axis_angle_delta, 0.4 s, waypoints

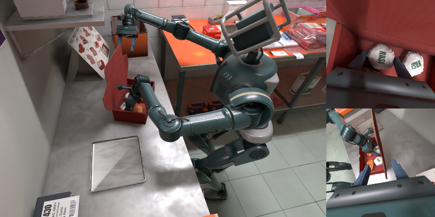R 629 -163 1052, 1 74 -68, 100 -3 -2, 59. L 594 54 828, 44 -1 -90, -4 -100 0, 75. Base. Camera 339 788 1588, 5 -70 -71, -99 -11 3

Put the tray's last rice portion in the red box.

right position: 0.1 0.6 -0.5; gripper: 5.6
left position: 0.0 0.0 -0.3; rotation: -0.47 -0.88 0.04 0.1; gripper: 8.8
base: 0.0 0.0 0.0
